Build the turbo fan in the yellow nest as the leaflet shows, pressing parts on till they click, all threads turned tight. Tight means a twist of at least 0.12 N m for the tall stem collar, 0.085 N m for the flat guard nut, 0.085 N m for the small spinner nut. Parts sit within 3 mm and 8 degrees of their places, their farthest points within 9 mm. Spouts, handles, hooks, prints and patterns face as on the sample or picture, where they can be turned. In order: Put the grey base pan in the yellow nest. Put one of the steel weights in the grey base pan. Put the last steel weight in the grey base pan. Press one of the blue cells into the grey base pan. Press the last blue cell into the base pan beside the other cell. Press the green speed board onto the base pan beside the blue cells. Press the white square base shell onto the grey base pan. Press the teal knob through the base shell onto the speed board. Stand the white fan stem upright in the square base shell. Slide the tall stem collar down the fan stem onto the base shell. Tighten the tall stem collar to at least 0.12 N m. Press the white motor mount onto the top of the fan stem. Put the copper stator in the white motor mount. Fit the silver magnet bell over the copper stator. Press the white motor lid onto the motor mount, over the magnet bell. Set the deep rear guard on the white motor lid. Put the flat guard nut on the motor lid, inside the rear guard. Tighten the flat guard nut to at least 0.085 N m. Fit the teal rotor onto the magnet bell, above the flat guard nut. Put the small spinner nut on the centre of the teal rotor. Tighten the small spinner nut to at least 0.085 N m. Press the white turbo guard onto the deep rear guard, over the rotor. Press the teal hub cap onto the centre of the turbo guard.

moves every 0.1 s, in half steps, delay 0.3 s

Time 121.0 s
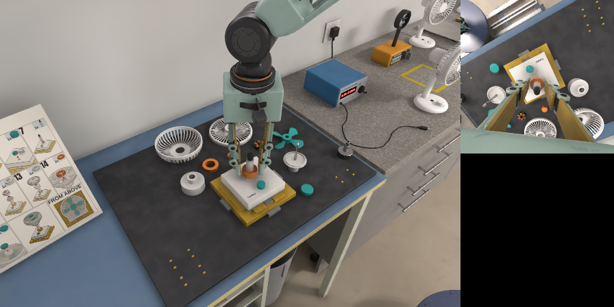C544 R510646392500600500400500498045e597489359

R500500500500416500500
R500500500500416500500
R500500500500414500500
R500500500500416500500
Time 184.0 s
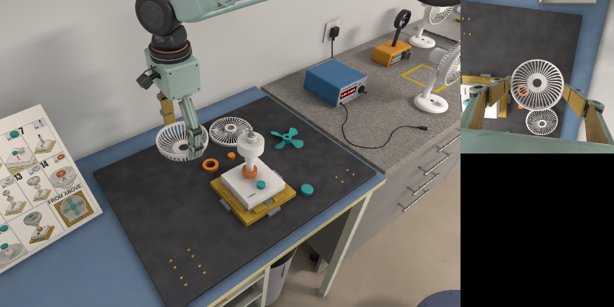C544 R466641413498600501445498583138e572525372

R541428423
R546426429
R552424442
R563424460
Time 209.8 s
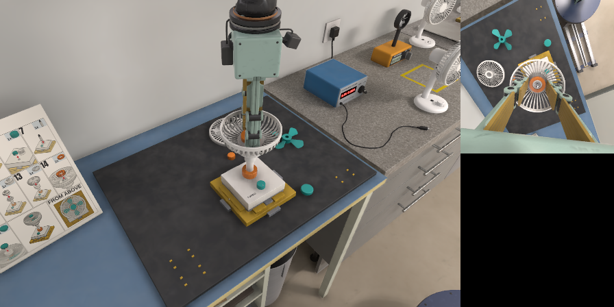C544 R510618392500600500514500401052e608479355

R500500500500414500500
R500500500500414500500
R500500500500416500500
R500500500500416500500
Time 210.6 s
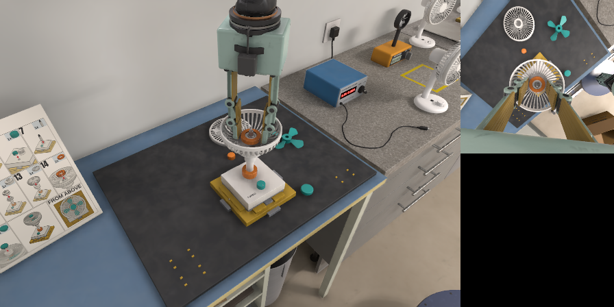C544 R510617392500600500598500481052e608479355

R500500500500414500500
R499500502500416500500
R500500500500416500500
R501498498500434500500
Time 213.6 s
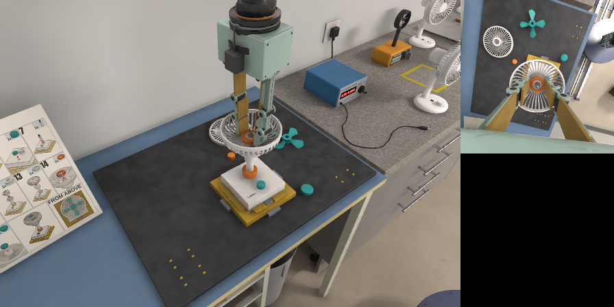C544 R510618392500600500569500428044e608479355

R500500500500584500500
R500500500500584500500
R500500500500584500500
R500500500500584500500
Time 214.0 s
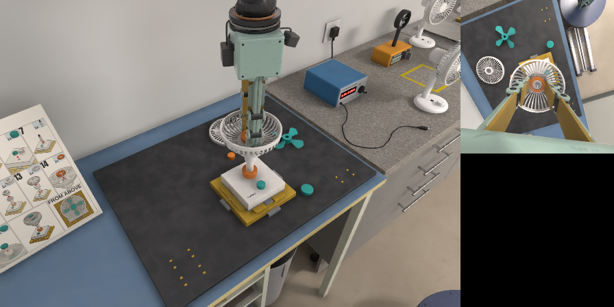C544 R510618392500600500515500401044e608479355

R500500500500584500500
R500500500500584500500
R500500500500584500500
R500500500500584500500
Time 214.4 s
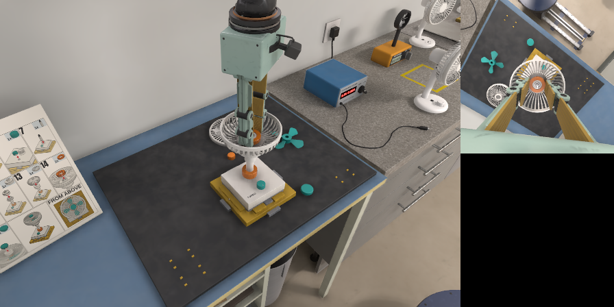C544 R510618392500600500449500414044e608479355

R500500500500584500500
R500500500500584500500
R500500500500584500500
R500500500500584500500
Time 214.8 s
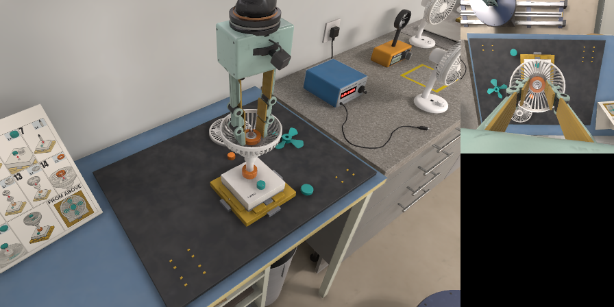C544 R510618392500600500409500459044e608479355

R500500500500584500500
R500500500500584500500
R500500500500584500500
R500500500500584500500
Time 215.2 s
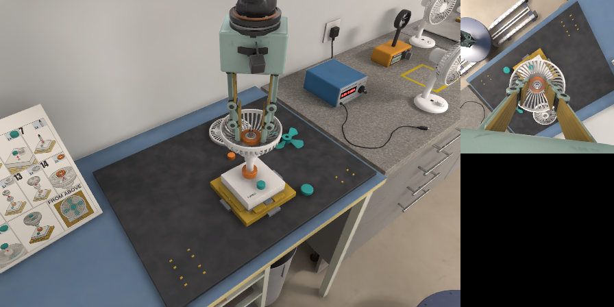C544 R510618392500600500401500511044e608479355

R500500500500584500500
R500500500500584500500
R500500500500584500500
R500500500500584500500
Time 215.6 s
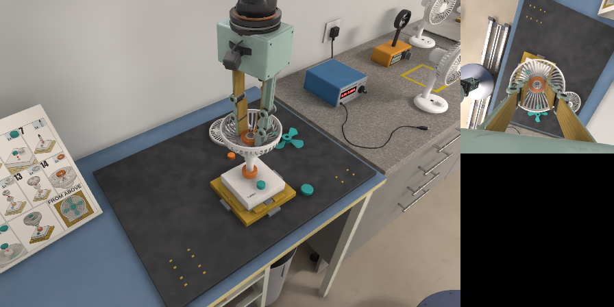C544 R510618392500600500430500572044e608479355

R500500500500584500500
R500500500500574500500
R500500500500542500500
R500500500500514500500
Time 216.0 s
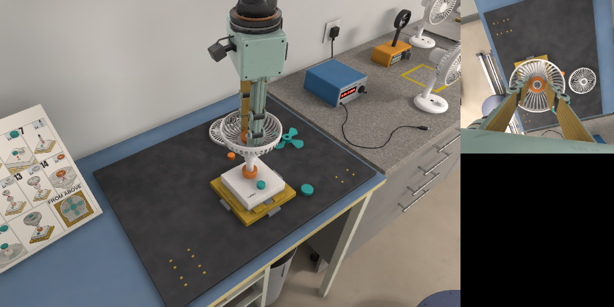C544 R510618392500600500484500599044e608479355

hold
hold
R500500500500500500510
R500500500500500500508
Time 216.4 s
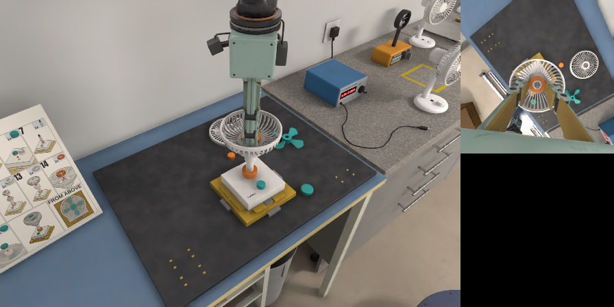C544 R510618392500600500511500599044e608479355

hold
hold
hold
hold
R500500500500466500500
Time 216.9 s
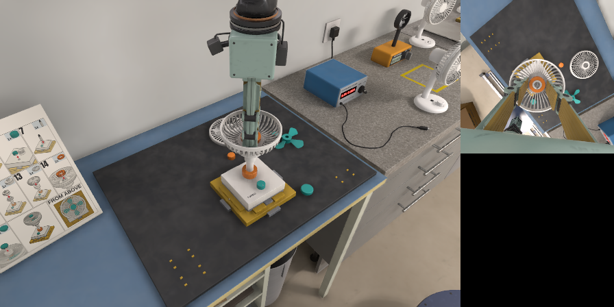C544 R510618392500600500511500599052e608479355

R500500500500432500500
R500500500500416500500
R500500500500414500500
R500500500500414500500
R500500500500414500500
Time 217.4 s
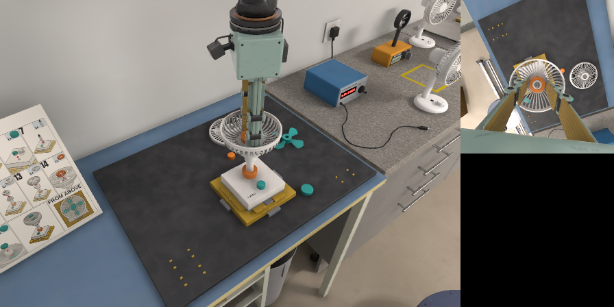C544 R510618392500600500480500598052e608479355

R500500500500416500500
R500500500500416500500
R500500500500416500500
R500500500500416500500
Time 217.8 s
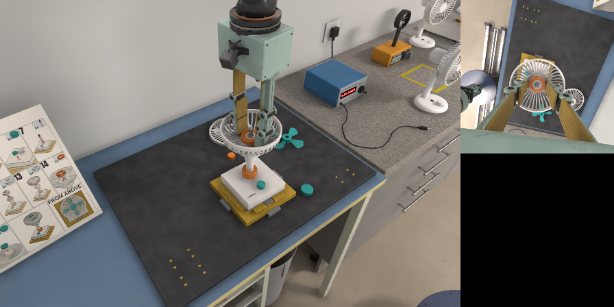C544 R510618392500600500427500568052e608479355

R500500500500416500500
R500500500500414500500
R500500500500414500500
R500500500500414500500
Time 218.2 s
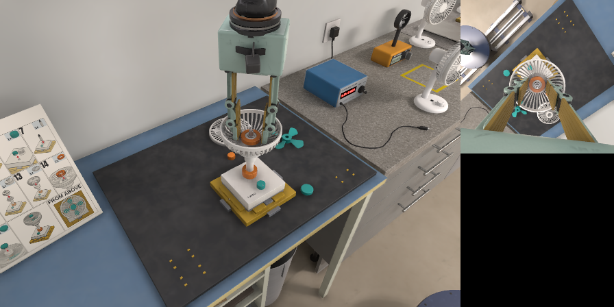C544 R510618392500600500402500521052e608479355

R500500500500416500500
R500500500500416500500
R500500500500416500500
R500500500500416500500
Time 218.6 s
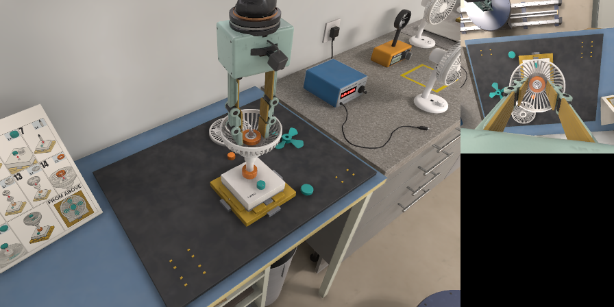C544 R510618392500600500412500453052e608479355

R500500500500414500500
R500500500500414500500
R500500500500416500500
R500500500500416500500
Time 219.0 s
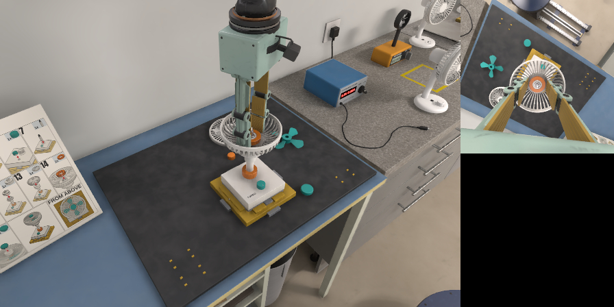C544 R510618392500600500454500411052e608479355

R500500500500416500500
R500500500500416500500
R500500500500416500500
R500500500499414502500
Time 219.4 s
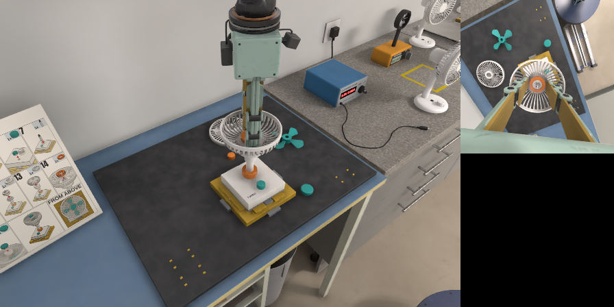C544 R510618392500600500514500401052e608479355

R500500500499414502500
R500500500502416501500
R500500500502416501500
R501500498500416500500
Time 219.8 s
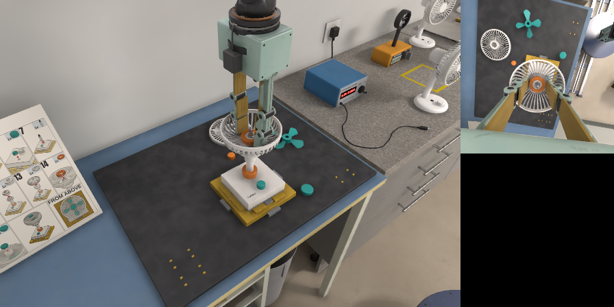C544 R510618392500600499569500428052e608479355

R502500501500416500500
R500500500500416500500
R500498500500416500500
R500500500500416500500
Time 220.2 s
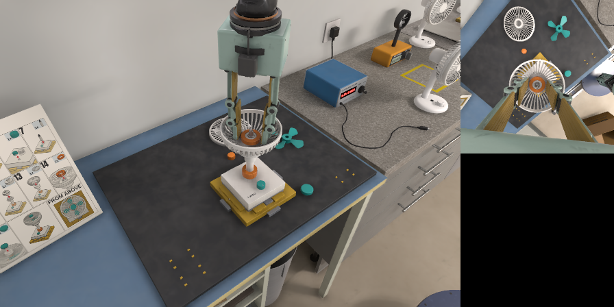C544 R510618392500600500598500481052e608479355

R500500500500414500500
R500500500500414500500
R500500500500414500500
R500500500500434500500
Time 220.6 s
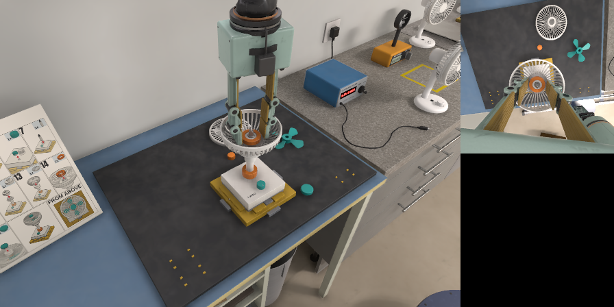C544 R510618392500600500591500541052e608479355

R500500500500468500500
R500500500500492500500
hold
hold
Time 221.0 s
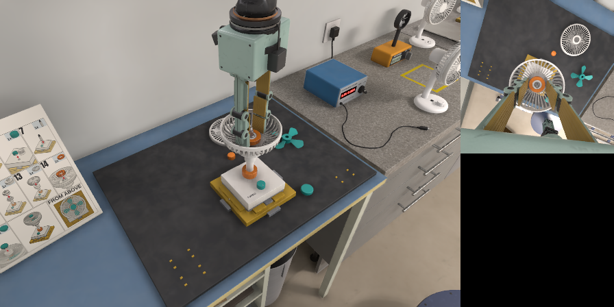C544 R510618392500600500560500580052e608479355

R500500500500502500488
hold
R500500500500500500500
hold
hold
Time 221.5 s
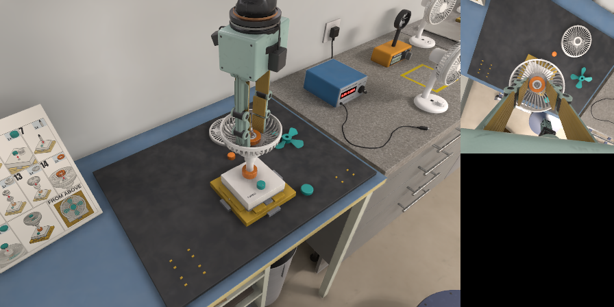C544 R510618393500600500558500582051e608479355

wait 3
R500500500500534500500
R500500500500568500500
R500500500500584500500
R500500500500584500500
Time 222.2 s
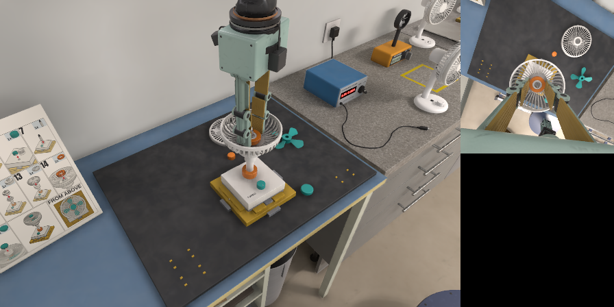C544 R510618392500600500558500582044e608479355

R500500500500584500500
R500500500500584500500
R500500500500584500500
R500500500500584500500
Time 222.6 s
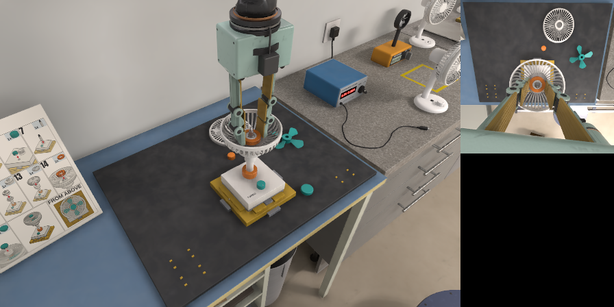C544 R510618392500600500591500540044e608479355

R500500500500584500500
R500500500500584500500
R500500500500584500500
R500500500500584500500
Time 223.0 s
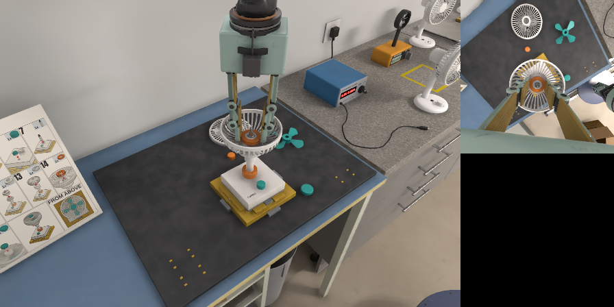C544 R510618392500600500598500480044e608479355

R500500500500584500500
R500500500500584500500
R500500500500584500500
R500500500500584500500
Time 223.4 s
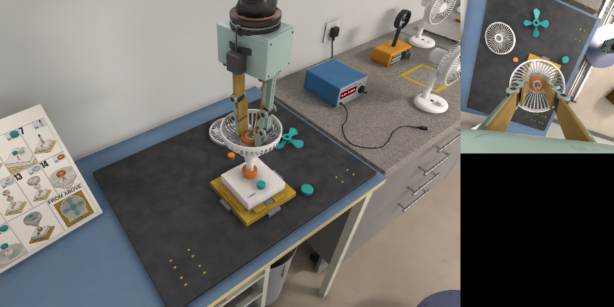C544 R510618392500600500569500428044e608479355

R500500500500584500500
R500500500500584500500
R500500500500584500500
R500500500500584500500
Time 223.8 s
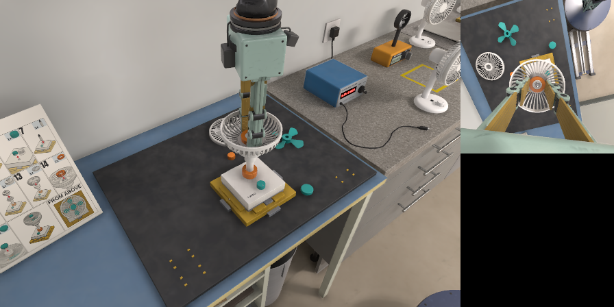C544 R510618392500600500515500401044e608479355

R500500500500584500500
R500500500500584500500
R500500500500584500500
R500500500500584500500
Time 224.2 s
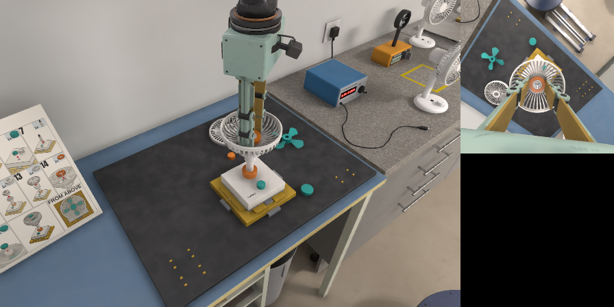C544 R510618392500600500456500410044e608479355

R500500500500584500500
R500500500500584500500
R500500500500584500500
R500500500500584500500
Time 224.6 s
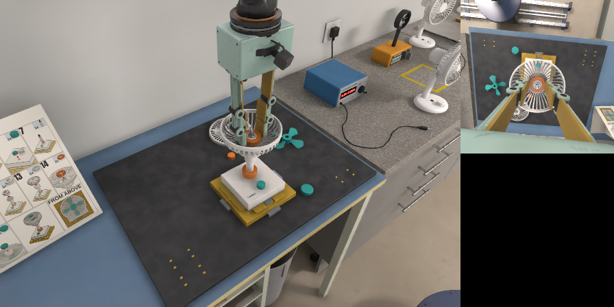C544 R510618392500600500412500452044e608479355

R500500500500586500500
R500500500500584500500
R500500500500586500500
R500500500500590500500
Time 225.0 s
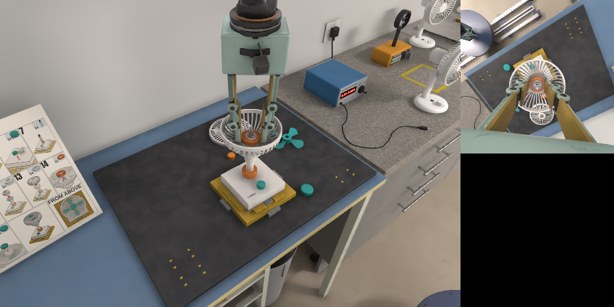C544 R510618392500600500401500511044e608479355

R500500500500590500500
R500500500500590500500
R500500500500590500500
R500500500500590500500
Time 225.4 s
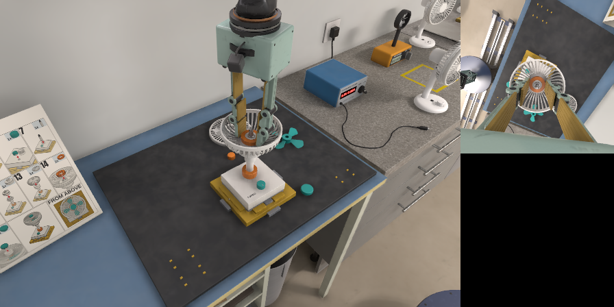C544 R510618392500600500423500564044e608479355

R500500500500590500500
R500502500500578500500
R500502500499548502500
R500502500500520500500
